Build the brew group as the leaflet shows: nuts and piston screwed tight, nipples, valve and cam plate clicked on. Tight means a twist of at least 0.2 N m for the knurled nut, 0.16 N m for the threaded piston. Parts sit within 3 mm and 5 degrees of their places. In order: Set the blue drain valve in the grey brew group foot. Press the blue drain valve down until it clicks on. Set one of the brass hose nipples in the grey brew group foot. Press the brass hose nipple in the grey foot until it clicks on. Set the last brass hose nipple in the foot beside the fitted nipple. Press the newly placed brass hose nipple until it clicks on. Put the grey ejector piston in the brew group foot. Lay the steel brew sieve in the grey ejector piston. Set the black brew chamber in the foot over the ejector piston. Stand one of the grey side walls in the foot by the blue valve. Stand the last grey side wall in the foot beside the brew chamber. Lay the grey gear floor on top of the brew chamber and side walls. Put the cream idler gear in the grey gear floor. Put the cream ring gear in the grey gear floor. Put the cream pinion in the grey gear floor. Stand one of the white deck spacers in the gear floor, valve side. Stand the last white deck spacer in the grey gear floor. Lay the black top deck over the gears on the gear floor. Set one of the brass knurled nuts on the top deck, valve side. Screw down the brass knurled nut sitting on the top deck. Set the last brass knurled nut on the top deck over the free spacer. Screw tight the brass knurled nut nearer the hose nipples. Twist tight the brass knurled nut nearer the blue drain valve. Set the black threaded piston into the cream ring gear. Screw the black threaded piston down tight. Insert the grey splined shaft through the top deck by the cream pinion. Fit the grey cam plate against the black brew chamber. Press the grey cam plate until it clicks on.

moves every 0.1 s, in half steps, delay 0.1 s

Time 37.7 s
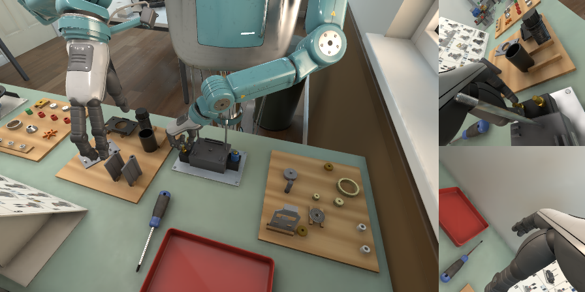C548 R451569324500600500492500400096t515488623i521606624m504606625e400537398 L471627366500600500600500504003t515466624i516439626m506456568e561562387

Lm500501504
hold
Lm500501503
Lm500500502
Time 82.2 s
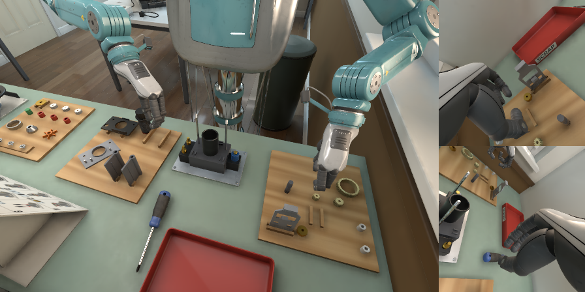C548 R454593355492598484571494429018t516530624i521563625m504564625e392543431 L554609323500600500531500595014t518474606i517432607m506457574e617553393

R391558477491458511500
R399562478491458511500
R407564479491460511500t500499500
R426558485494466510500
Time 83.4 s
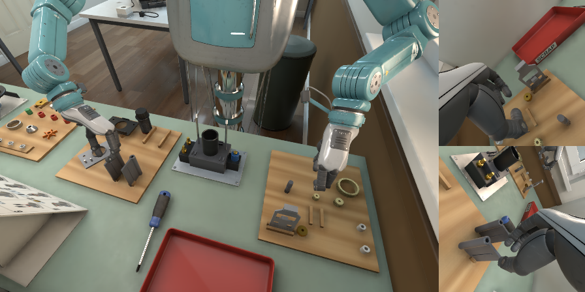C548 R421616348490595471595500468020t515529624i521564625m504564625e391543433 L554609323500600500531500595014t518474606i517432607m506457574e617553393

R499536497
R500524500
hold
R500500500
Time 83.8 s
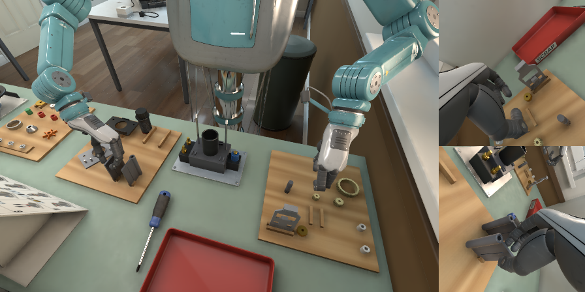C548 R421622348490595471594500467020t515529624i521564625m504564625e394547432 L554609323500600500531500595014t518474606i517432607m506457574e617553393

Rt500503500i500498500m500498500
Rt500505500i500496500m500496500
Rt500505500m500495500
Rt500505500i500496500m500495500
Rt500504500i500496500m500495500
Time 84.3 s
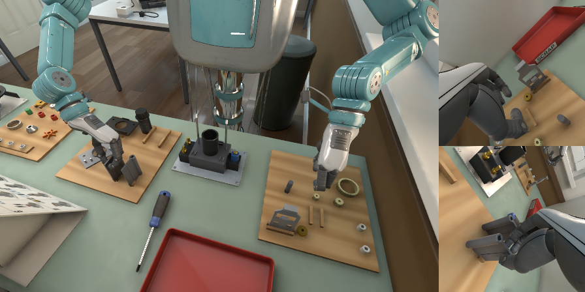C548 R421622348490595471594500466011t515534624i521560625m504559625e394547432 L554609323500600500531500595014t518474606i517432607m506457574e617553393

Rt500504500i500496500m500495500
Rt500504500i500496500m500495500
Ri500496500m500495500
Rt500501500i500498500m500499500
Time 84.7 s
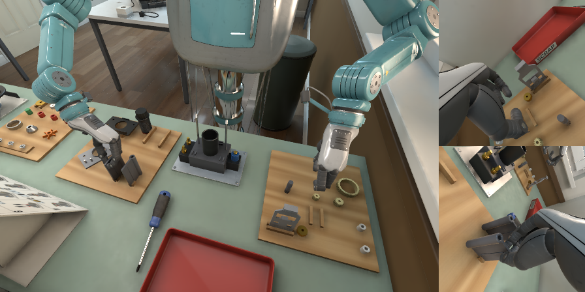C548 R421622348490595471594500466004t515537625i521557625m504555626e394547432 L554609323500600500531500595014t518474606i517432607m506457574e617553393

Rt501506498i500498499m500499499
Rt501512496i500495498m500498498
Rt502515495i500493497m500496498
Rt501513495
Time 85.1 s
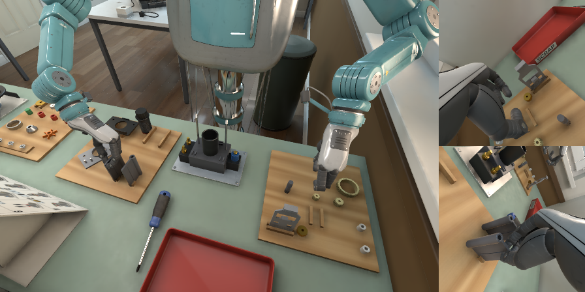C548 R421622348490595471594500466002t515539624i521556625m504555625e394547432 L554609323500600500531500595014t518474606i517432607m506457574e617553393

Ri499492497m501495498
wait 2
R500486500
R500468500
R500442500e477466504
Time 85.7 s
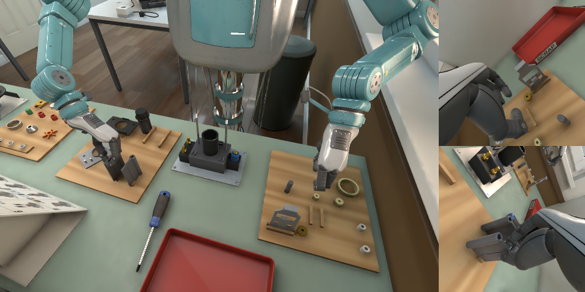C548 R421620348490595471594500466001t515539624i521556625m505554625e394546432 L554609323500600500531500595014t518474606i517432607m506457574e617553393

R504422500
R521404502
R542398504
R568406508502498501500
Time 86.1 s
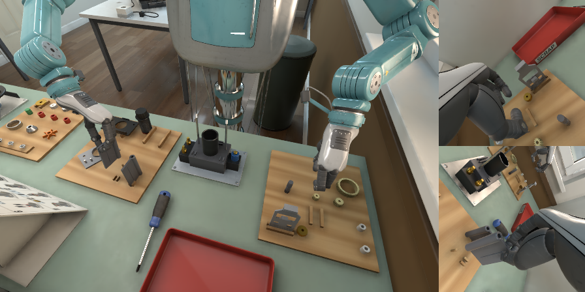C548 R424603348489595470594500466001t515539624i521556625m505554625e388538434 L554609323500600500531500595014t518474606i517432607m506457574e617552393

R589420510
R603434512501498498500e505478472
R611446513e513484462
R616456512501498498500
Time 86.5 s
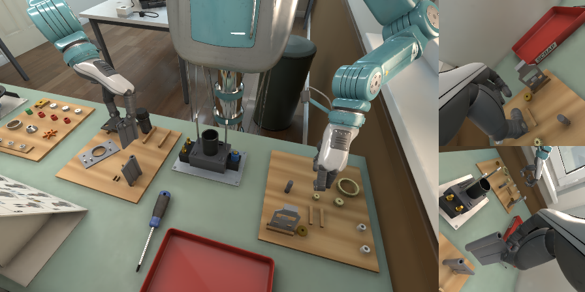C548 R444586351490595471595500468001t515539624i521556625m505554625e387532431 L554609323500600500531500595014t518474606i517432607m506457574e617553393

R618462513
R618466513
R620472514500498500500
R620476512
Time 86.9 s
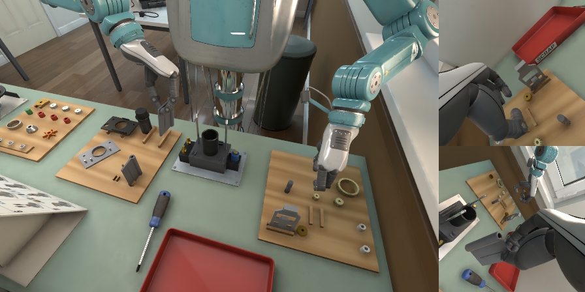C548 R469579353490595471595501469001t515539624i521556625m505554625e393532420 L554609323500600500531500595014t518474606i517432607m506457574e617553393

R620478512501498498500
R613486514
R599494512
R570502509498498499500
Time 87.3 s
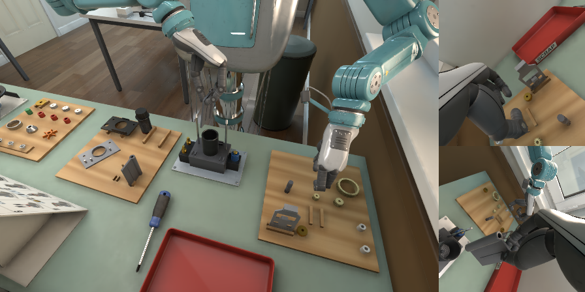C548 R493575356490595471595500470001t515539624i521556625m505554625e407534407 L554609323500600500531500595014t518474606i517432607m506457574e617553393

R541508506
R516508502
hold
R500500500
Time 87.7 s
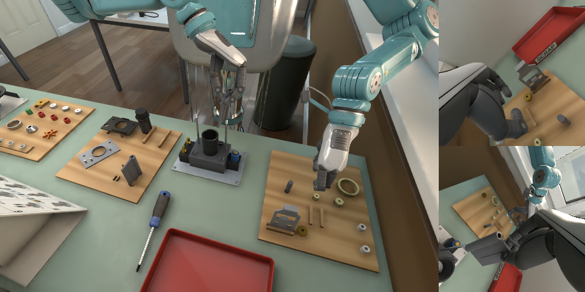C548 R501576357491595470596500470001t515539624i521556625m505554625e415536402 L554609323500600500531500595014t518474606i517432607m506457574e617553393

hold
R500500500503500499500
R496506498511496494500t502512496m500494497
R493512497519492490500
R493514497514494493500
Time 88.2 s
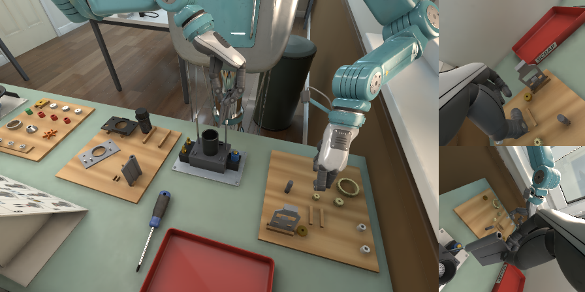C548 R501577357494597475596499472001t516539624i521556625m505554625e415537403 L554609323500600500531500595014t518474606i517432607m506457574e617553393

R496514498506498496500
R500518500e499502502
R500524500
R500540500
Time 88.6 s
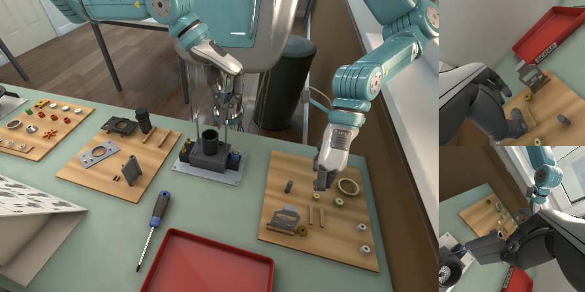C548 R501581357497598480597498474001t516539624i521556625m504554625e414537403 L554609323500600500531500595014t518474606i517432607m506457574e617552393

R500556500
R500566500
R500568500
R500568500t500512496m500495497
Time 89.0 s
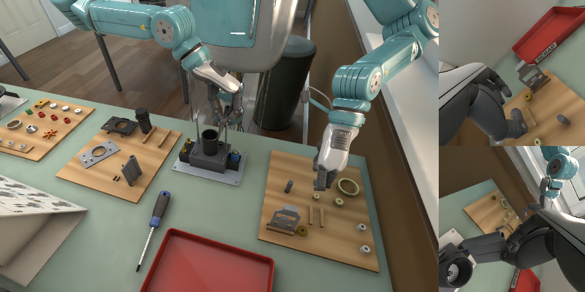C548 R501593357497598480597497474001t516539624i521555625m504554625e415542405 L554609323500600500531500595014t518474606i517432607m506457574e617552393

R499566497
R499556497
R502540501
R502520501
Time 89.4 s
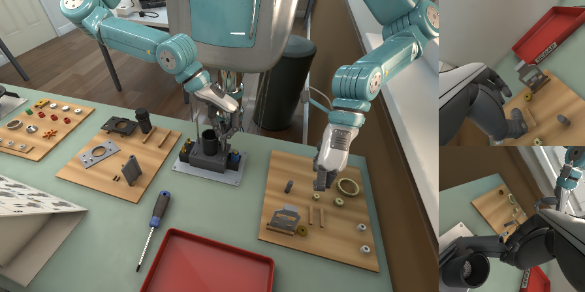C548 R500606357497598480597498474001t515537625i521553624m504554625e417548408 L554609323500600500531500595014t518474606i517432607m506457574e617553393

hold
Ri500496498m500495498
hold
R500500500
hold
R500502500
